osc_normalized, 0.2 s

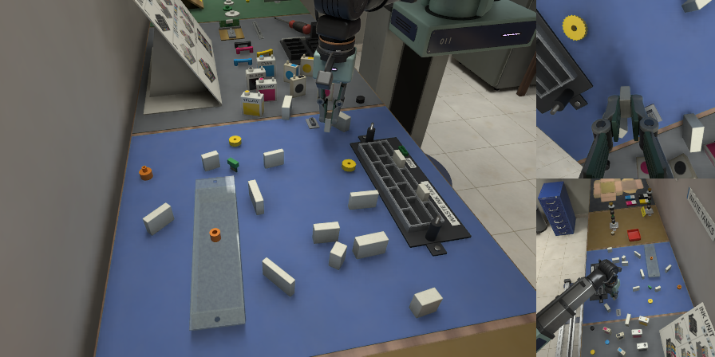R 465 -506 69, 0 0 -100, -44 -90 0, 11. Base. Camera 1093 -734 480, -74 11 -66, 17 98 -2

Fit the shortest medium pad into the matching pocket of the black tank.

[0.282, 0.108, 0.096, 0.004, 0.003, 0.185, 0.82, 0.000, 0.000, 0.000]
